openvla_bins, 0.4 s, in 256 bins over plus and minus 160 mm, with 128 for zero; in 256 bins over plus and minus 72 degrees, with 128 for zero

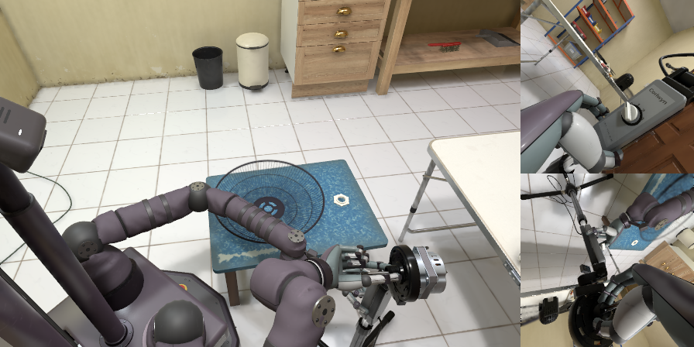R 252 197 672, 100 -2 0, 0 3 100, 23, tips 15 20 140, 24 57 140, 6 59 140, -10 36 57, -23 35 52. L 294 340 889, 46 60 -65, -89 33 -32, 47, tips 15 -13 140, 24 -75 140, 6 -75 140, -9 -35 59, -22 -34 53. Camera 1406, -2 -73 -69

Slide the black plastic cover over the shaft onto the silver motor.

130 128 129 128 128 128 18 128 128 128 128 128 128 128 128 128 128 128 128 128 128 128 128 128 128 128 128 128 71 128 128 128 128 128 128 128 128 128 128 126 128 127 126 128
